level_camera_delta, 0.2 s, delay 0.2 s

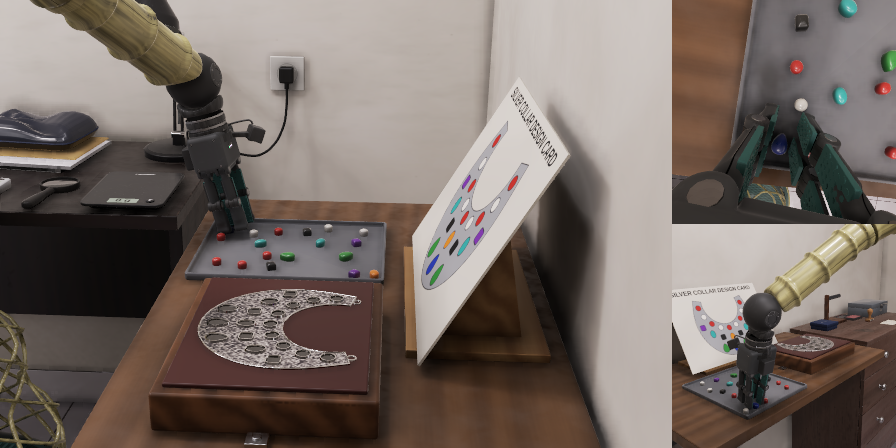R -163 508 1391, 25 97 -5, -18 -1 -98, 24. Base. Camera 1380, 0 35 94, 100 -1 0

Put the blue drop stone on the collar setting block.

R500503499
